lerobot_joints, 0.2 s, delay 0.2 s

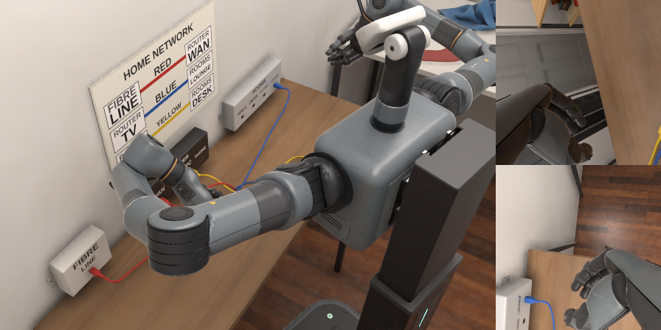R joints -12 82 18 96 -75 80 -75, 488 -383 171, 35 82 -46, 0 -49 -87, 25, tips 17 26 123, 25 68 125, 6 67 124, -13 40 67. L joints 56 114 -76 122 -41 97 -29, 273 256 158, -12 -78 -62, 91 -32 24, 25, tips 17 -26 124, 25 -68 125, 6 -67 125, -13 -40 67. Torso joints 677. Base. Camera -342 749 1077, 51 -48 -71, -68 -73 0
{"right_j1.pos": -12.5, "right_j2.pos": 82.5, "right_j3.pos": 18.4, "right_j4.pos": 95.9, "right_j5.pos": -75.1, "right_j6.pos": 80.4, "right_j7.pos": -74.7, "right_grip.pos": 26, "right_thumb_x.pos": 16.9, "right_thumb_y.pos": 25.7, "right_thumb_z.pos": 123.4, "right_index_x.pos": 25.4, "right_index_y.pos": 67.9, "right_index_z.pos": 124.7, "right_middle_x.pos": 5.6, "right_middle_y.pos": 67.2, "right_middle_z.pos": 124.4, "right_ring_x.pos": -13.1, "right_ring_y.pos": 40.4, "right_ring_z.pos": 66.6, "left_j1.pos": 56.2, "left_j2.pos": 114.3, "left_j3.pos": -76.2, "left_j4.pos": 122.4, "left_j5.pos": -41.4, "left_j6.pos": 97.5, "left_j7.pos": -29.2, "left_grip.pos": 26, "left_thumb_x.pos": 16.7, "left_thumb_y.pos": -26.1, "left_thumb_z.pos": 123.8, "left_index_x.pos": 25.4, "left_index_y.pos": -67.7, "left_index_z.pos": 124.6, "left_middle_x.pos": 5.6, "left_middle_y.pos": -67.3, "left_middle_z.pos": 124.7, "left_ring_x.pos": -13.1, "left_ring_y.pos": -40.4, "left_ring_z.pos": 66.5, "t1.pos": 677.1, "forward.pos": 0.0, "left.pos": 0.0, "turn_left.pos": 0.0}

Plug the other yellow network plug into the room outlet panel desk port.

{"right_j1.pos": -12.5, "right_j2.pos": 82.4, "right_j3.pos": 18.4, "right_j4.pos": 95.9, "right_j5.pos": -75.2, "right_j6.pos": 80.3, "right_j7.pos": -74.8, "right_grip.pos": 27, "right_thumb_x.pos": 16.7, "right_thumb_y.pos": 25.3, "right_thumb_z.pos": 123.2, "right_index_x.pos": 25.2, "right_index_y.pos": 68.0, "right_index_z.pos": 124.2, "right_middle_x.pos": 5.6, "right_middle_y.pos": 67.1, "right_middle_z.pos": 124.4, "right_ring_x.pos": -13.4, "right_ring_y.pos": 40.0, "right_ring_z.pos": 65.8, "left_j1.pos": 59.9, "left_j2.pos": 101.6, "left_j3.pos": -73.6, "left_j4.pos": 124.1, "left_j5.pos": -48.4, "left_j6.pos": 99.9, "left_j7.pos": -3.3, "left_grip.pos": 26, "left_thumb_x.pos": 16.7, "left_thumb_y.pos": -25.7, "left_thumb_z.pos": 123.6, "left_index_x.pos": 25.7, "left_index_y.pos": -67.7, "left_index_z.pos": 124.6, "left_middle_x.pos": 5.6, "left_middle_y.pos": -66.8, "left_middle_z.pos": 124.5, "left_ring_x.pos": -13.2, "left_ring_y.pos": -40.4, "left_ring_z.pos": 66.7, "t1.pos": 677.8, "forward.pos": 0.0, "left.pos": 0.0, "turn_left.pos": 0.0}
